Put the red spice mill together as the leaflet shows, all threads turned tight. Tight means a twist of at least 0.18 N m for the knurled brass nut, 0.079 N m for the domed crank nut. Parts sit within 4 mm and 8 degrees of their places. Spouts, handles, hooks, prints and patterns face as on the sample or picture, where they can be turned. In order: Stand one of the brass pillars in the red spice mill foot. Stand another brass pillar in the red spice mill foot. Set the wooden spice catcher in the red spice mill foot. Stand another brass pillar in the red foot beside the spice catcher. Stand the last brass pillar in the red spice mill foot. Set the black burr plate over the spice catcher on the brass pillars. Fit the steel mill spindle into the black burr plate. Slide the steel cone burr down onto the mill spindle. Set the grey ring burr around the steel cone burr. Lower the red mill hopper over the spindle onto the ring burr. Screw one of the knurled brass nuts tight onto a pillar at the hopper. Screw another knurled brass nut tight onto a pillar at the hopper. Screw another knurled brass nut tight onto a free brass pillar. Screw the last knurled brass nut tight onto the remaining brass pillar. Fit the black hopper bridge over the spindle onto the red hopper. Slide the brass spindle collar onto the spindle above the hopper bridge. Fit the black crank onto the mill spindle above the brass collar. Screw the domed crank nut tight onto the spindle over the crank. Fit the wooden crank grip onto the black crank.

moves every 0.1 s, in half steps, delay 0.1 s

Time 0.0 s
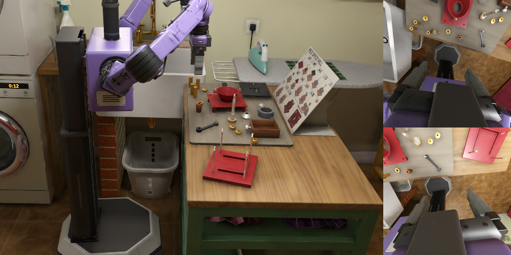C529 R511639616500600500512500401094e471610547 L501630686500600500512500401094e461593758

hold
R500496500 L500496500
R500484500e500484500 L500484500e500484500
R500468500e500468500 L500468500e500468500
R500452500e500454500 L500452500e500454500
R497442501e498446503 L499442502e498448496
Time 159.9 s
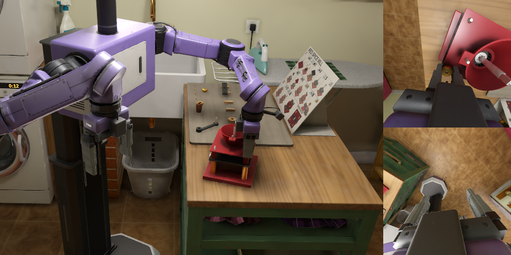C529 R459638457500600500437500422094e384621460 L554684546500600500509500600026e543626629

L500500500500502500504
hold
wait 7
L499502502500522500500
L499502502500544500500
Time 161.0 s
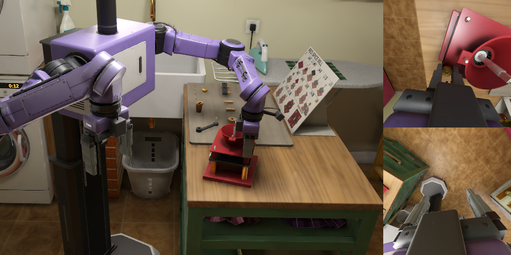C529 R459638457500600500437500422094e384621460 L554684546500600500512500599025e543627629

L499502502500548500500
L502500501500536500500e498514503
hold
hold
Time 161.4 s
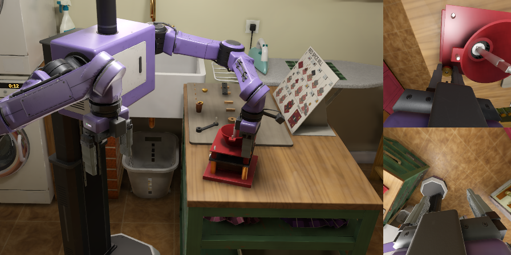C529 R459638457500600500437500422094e384621460 L554684546500600500535500594025e543628629

hold
L500500500500504500510
L500500500500504500505
hold
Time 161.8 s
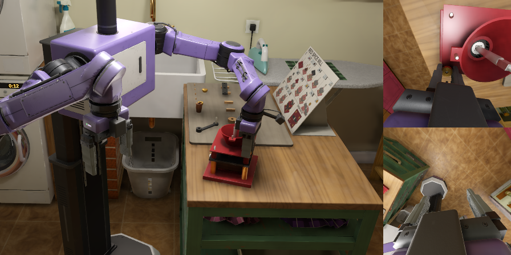C529 R459638457500600500437500422094e384621460 L554684546500600500537500593035e542629629

hold
L499498502
L499486502
L500468500
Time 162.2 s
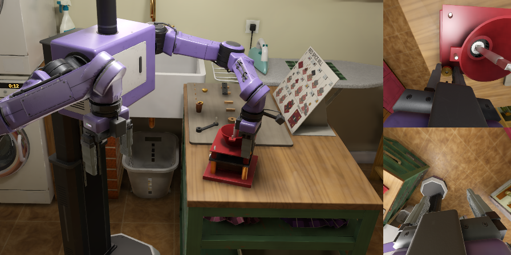C529 R459638457500600500437500422094e384621460 L554684546500600500538500592030e542629629

L500442500
L501424506500498500500
L504426529500492500500e504464529
L508444560500486500500
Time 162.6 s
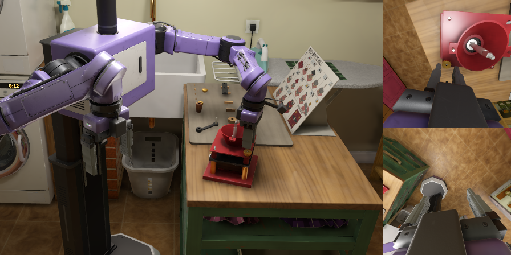C529 R459638457500600500437500422094e384621460 L555673547500600500538500593030e543623629

L511470599500478500500
L515490625500470500500
L516500641501466503500e481496629
L517502644501466503500e468500633
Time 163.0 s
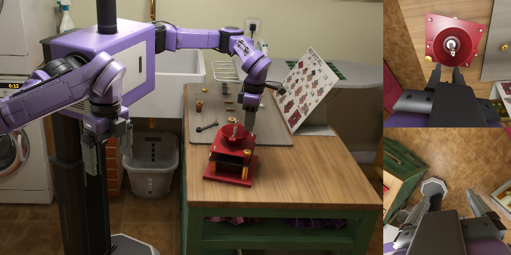C529 R459638457500600500437500422094e384621460 L557668564501600499523500597030e543619644

L517504644502466501500e457500628
L516504641502466501500e449498620
L515504643502464501500e439498616
L515506635502466501500
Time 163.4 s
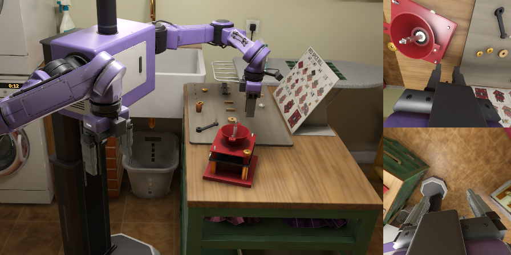C529 R459638457500600500437500422094e384621460 L560668590500600499502501600030e536619668

L511516602502476501500
L506526559502486501500
L502524523
hold
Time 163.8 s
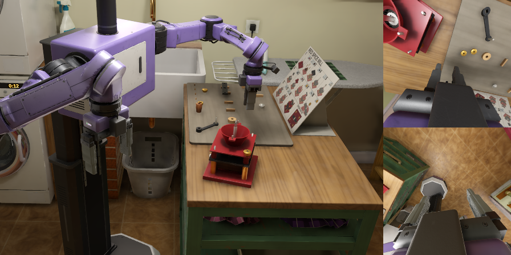C529 R459638457500600500437500422094e385621460 L561671607500600499488501599030e526619683

L500504500
hold
hold
hold
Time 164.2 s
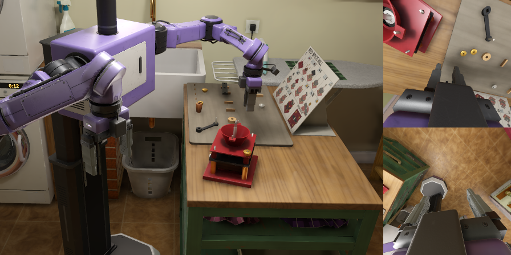C529 R459638457500600500437500422094e384621460 L561672607500600500487500599030e526619683

hold
B496500504
B483500513
B468499526
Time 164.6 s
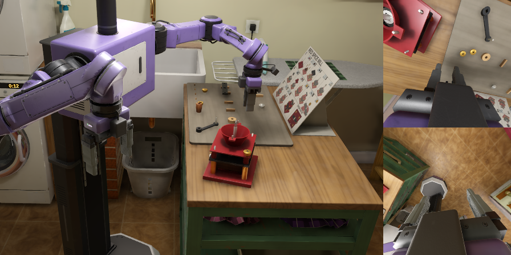C529 R460639457500600500438500422094e384621460 L561672608499600500487500599030e525619684

L492496509 B457499535
R488492511 B456498536
B464499529
B480500516
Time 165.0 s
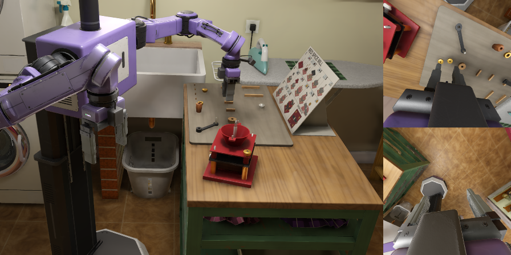C529 R455638470500600500446500416094e382621463 L541672630500600500477500597030e502619699

R512508489 L512506489
hold
hold
L498498503
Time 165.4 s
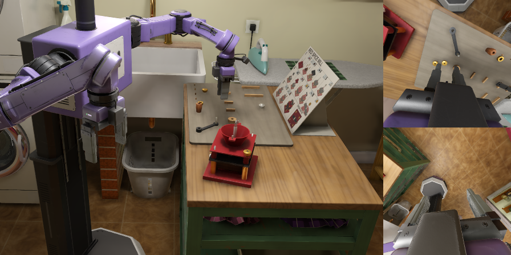C529 R456639470500600500447500415094e380621464 L539673632499600500476500597030e494619703

hold
hold
hold
hold
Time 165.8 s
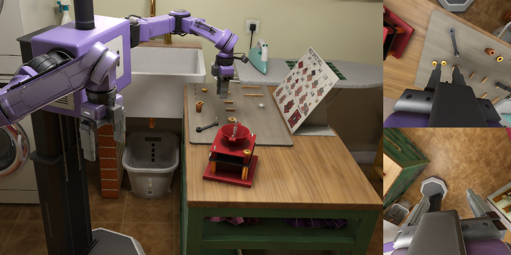C529 R455638471500600500447500415094e380621464 L538672632500600500476500597030e494619703

hold
hold
L497500505500498500508
L500504522500490500500
